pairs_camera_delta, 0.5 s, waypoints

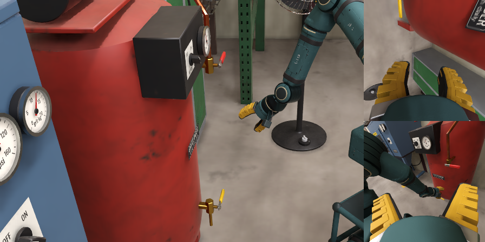R 484 -399 1467, -79 55 -27, -50 -32 81, 87. L 248 -1 1598, -53 48 70, -77 -63 -15, 52. Camera 1572, -9 -84 -53

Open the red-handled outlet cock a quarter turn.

R: rotation rx=+0.0 ry=+0.1 rz=+0.0 | L: position x=-12 y=-185 z=-58 rotation rx=-1.4 ry=-1.8 rz=-1.9 grip=-1
